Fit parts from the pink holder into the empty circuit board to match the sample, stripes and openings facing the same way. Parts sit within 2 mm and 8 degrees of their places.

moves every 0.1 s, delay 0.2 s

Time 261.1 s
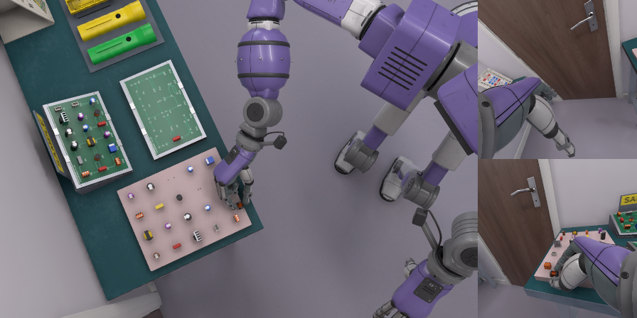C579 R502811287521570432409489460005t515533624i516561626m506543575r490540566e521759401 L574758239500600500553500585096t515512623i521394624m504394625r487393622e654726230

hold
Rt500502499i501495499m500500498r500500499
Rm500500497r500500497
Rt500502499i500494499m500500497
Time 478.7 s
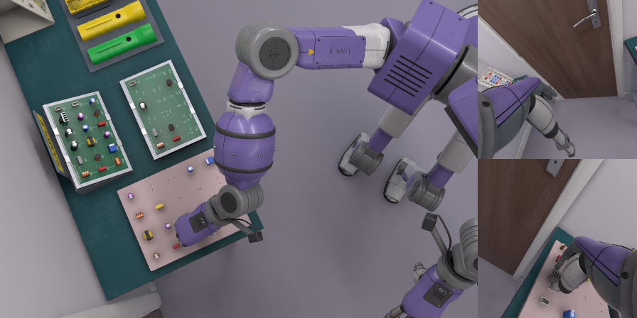C579 R477809267496600498410495458013t515527625i515566625m506544574r490541566e512725344 L578757237501600500553500585096t515512623i521394624m504394625r487393622e649745227

Rt500506500i500495500
Ri500495500
Rt500504499i500497499r500500499
Rt501508497i501493497m500500497r500500497
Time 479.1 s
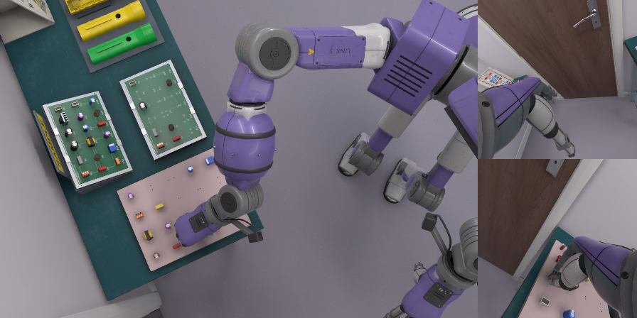C579 R477809267496600498410495458004t515533625i515561626m506544574r490541566e512725344 L578757237501600500553500585096t515512623i521394624m504394625r487393622e649745227

hold
Rt500510497i501492498m500500497r500500497
R500501500m500500497r500500497
Rm500500497r500500497
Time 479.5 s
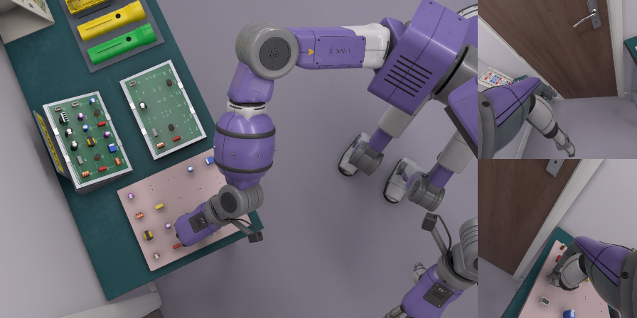C579 R477809267496600498410495458003t515534625i516560625m506544572r490541564e512725344 L578757237501600500553500585096t515512623i521394624m504394625r487393622e649745227

R500496500
R500488500t501509498m500500497r500500497
R499476501
R497470506
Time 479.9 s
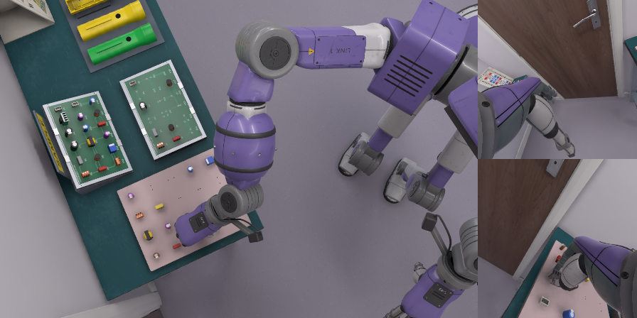C579 R477808267496600498409495458003t514535624i515561626m506544569r490541560e512725345 L578757237501600500553500585096t515512623i521394624m504394625r487393622e649745227

R491477520m500500497r500501499
R485489535
R479497547
R476499553
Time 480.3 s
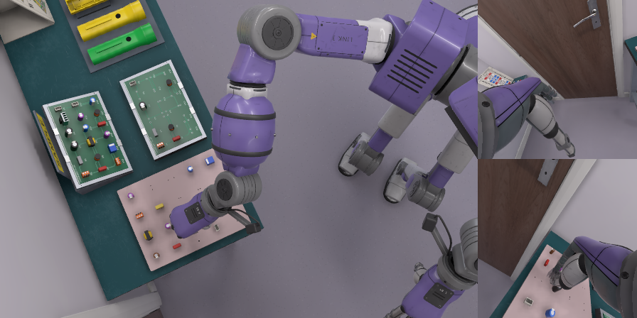C579 R475798273496600498409495458003t515535625i515561626m506544566r490541558e513721351 L578757237501600500553500585096t515512623i521394624m504394625r487393622e649745227

R475500556501501500500
R476500554
R476500554
R476500553
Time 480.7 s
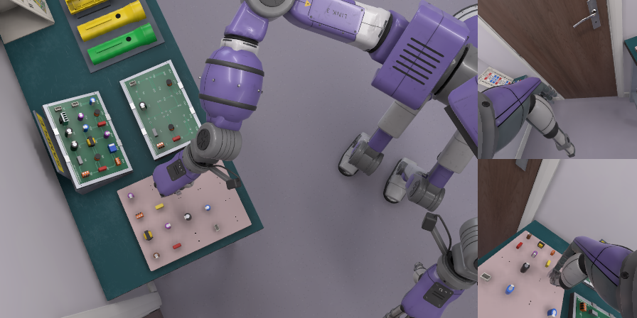C579 R465797295496600498409495458003t515535625i515561626m506544565r490542558e513729374 L578757237501600500553500585096t515512623i521394624m504394625r487393622e649745227

R476501554e518570531
R475502556
R475501557501501500500
R474500557
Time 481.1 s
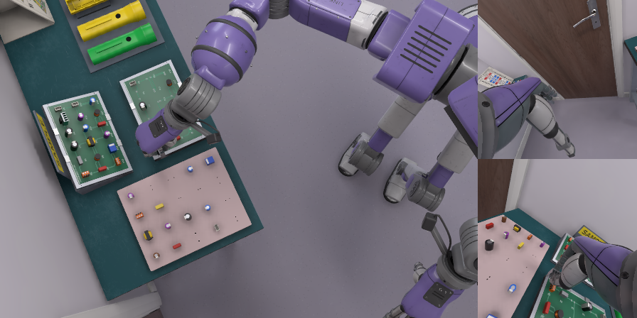C579 R455797318496600497409495458003t515535625i515561626m506544565r490542558e519756391 L578757237501600500553500585096t515512623i521394624m504394625r487393622e649745227

R474500556501501500500
R476500554
R481502542
R487506530
